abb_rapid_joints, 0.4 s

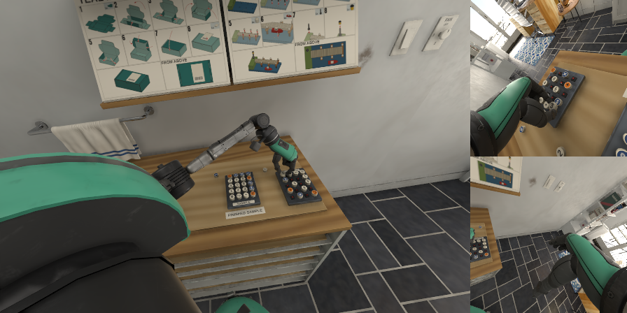R joints 130 29 -71 89 -96 106 -122, 482 -72 1280, 0 0 -100, 100 0 0, 96, tips 15 -12 123, 21 106 124, 4 106 125, -13 107 122, -28 104 102. L joints 42 41 -24 84 78 -81 -56, 543 248 819, 0 1 -100, -34 94 1, 6, tips 15 -32 124, 16 -60 125, 7 -45 63, -10 -42 56, -22 -42 51. Torso joints 224. Base. Head 43 34. Camera 130 60 1283, 51 56 -65, 67 -73 -10
T_ROB_R: MoveAbsJ [129.6,29.2,-70.6,88.9,-95.8,106.3,-122.1], vmax, fine, tool0;
T_ROB_R: g_MoveTo 96.0;
T_ROB_R: Set_thumb [14.9,-12.0,123.1];
T_ROB_R: Set_index [21.1,105.6,124.2];
T_ROB_R: Set_middle [3.9,106.3,125.3];
T_ROB_R: Set_ring [-12.6,106.7,121.6];
T_ROB_R: Set_little [-28.1,104.4,102.2];
T_ROB_L: MoveAbsJ [42.0,41.3,-24.0,83.5,78.3,-81.1,-55.8], vmax, fine, tool0;
T_ROB_L: g_MoveTo 6.0;
T_ROB_L: Set_thumb [15.1,-31.8,123.7];
T_ROB_L: Set_index [16.2,-60.2,125.4];
T_ROB_L: Set_middle [6.6,-45.2,62.8];
T_ROB_L: Set_ring [-9.7,-42.5,56.4];
T_ROB_L: Set_little [-22.1,-41.8,50.9];
Set_torso [224.3];
Set_base [0.0,0.0,0.0];
Set_head [43.0,34.4];

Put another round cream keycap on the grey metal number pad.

T_ROB_R: MoveAbsJ [129.7,29.2,-70.6,88.8,-95.7,106.4,-122.0], vmax, fine, tool0;
T_ROB_L: MoveAbsJ [51.5,34.1,-29.8,71.3,79.9,-88.7,-71.7], vmax, fine, tool0;
T_ROB_L: g_MoveTo 0.0;
T_ROB_L: Set_thumb [16.0,-40.5,121.5];
T_ROB_L: Set_index [17.0,-50.8,122.4];
T_ROB_L: Set_middle [6.6,-45.2,63.2];
T_ROB_L: Set_ring [-9.8,-42.4,57.1];
T_ROB_L: Set_little [-21.8,-41.8,50.8];
